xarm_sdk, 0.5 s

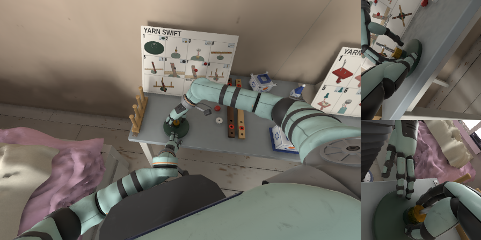R 431 -140 41, 1 -1 -100, -7 100 -1, 37, tips 13 15 104, 18 64 105, 4 64 105. L 323 -70 0, 9 11 -99, -86 50 -2, 25, tips 46 -87 63, 22 -121 81, 4 -128 84. Base. Camera 111 -17 670, 45 -19 -87, -33 -94 4
right.set_servo_cartesian([431.1, -139.6, 41.3, -179.3, 0.5, -176.2])
right.set_gripper_position(388)
right.move_thumb(13.0, 14.6, 104.2)
right.move_index(17.7, 63.8, 104.8)
right.move_middle(3.6, 64.2, 105.1)
left.set_servo_cartesian([323.4, -70.1, 0.0, -178.7, 8.1, -120.2])
left.set_gripper_position(259)
left.move_thumb(46.1, -87.5, 62.7)
left.move_index(22.2, -121.0, 81.0)
left.move_middle(3.8, -128.4, 83.8)
base.move(0.0, 0.0, 0.0)

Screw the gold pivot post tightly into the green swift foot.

right.set_servo_cartesian([433.5, -138.5, 41.7, -180.0, -0.1, -113.3])
right.set_gripper_position(389)
right.move_thumb(13.0, 14.1, 104.2)
right.move_index(17.8, 63.9, 104.8)
right.move_middle(3.7, 63.9, 105.1)
left.set_servo_cartesian([322.8, -69.2, -3.0, -180.0, 8.2, -120.5])
left.set_gripper_position(224)
left.move_index(23.2, -120.9, 81.1)
left.move_middle(5.8, -122.7, 92.0)
base.move(0.1, 0.1, 0.0)
